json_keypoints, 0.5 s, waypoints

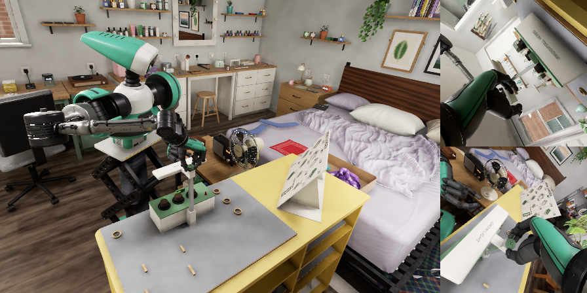R 480 -191 1090, 0 0 -100, 29 96 0, 21, tips 15 27 125, 24 64 125, 7 63 125, -10 40 66, -21 39 60. L 362 -37 996, 100 -4 0, 4 100 0, 30, tips 15 -24 124, 23 -70 125, 6 -70 126, -10 -40 66, -21 -39 60. Base. Camera 901 -813 1583, -39 78 -48, 88 47 6
{"right": {"points": [479.4, -190.3, 1209.5, 473.8, -210.3, 1089.6, 485.9, -171.0, 1089.5], "thumb": [14.6, 27.5, 124.5], "index": [23.9, 64.4, 125.3], "middle": [6.6, 62.8, 125.2], "ring": [-10.3, 39.8, 65.7], "little": [-21.4, 38.9, 59.5]}, "left": {"points": [242.0, -32.0, 997.0, 362.9, -11.6, 996.5, 360.9, -61.9, 996.4], "thumb": [14.7, -24.2, 124.5], "index": [23.3, -69.5, 125.5], "middle": [6.4, -69.6, 125.6], "ring": [-9.6, -40.1, 65.8], "little": [-21.0, -38.7, 59.9]}, "base": [0.0, 0.0, 0.000]}

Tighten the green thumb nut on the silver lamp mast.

{"right": {"points": [480.3, -191.3, 1209.2, 473.4, -199.7, 1089.1, 489.0, -183.1, 1089.2], "thumb": [16.4, 42.8, 120.4], "index": [22.9, 58.1, 123.8], "middle": [5.7, 56.4, 122.7], "ring": [-10.3, 40.3, 63.2], "little": [-20.9, 39.4, 57.0]}, "left": {"points": [242.2, -31.9, 997.3, 363.1, -11.6, 996.8, 361.1, -61.8, 996.6], "thumb": [14.9, -24.1, 124.5], "index": [23.3, -69.6, 125.5], "middle": [6.3, -69.7, 125.6], "ring": [-9.7, -39.7, 65.1], "little": [-21.0, -38.9, 59.2]}, "base": [-0.1, -0.1, 0.000]}
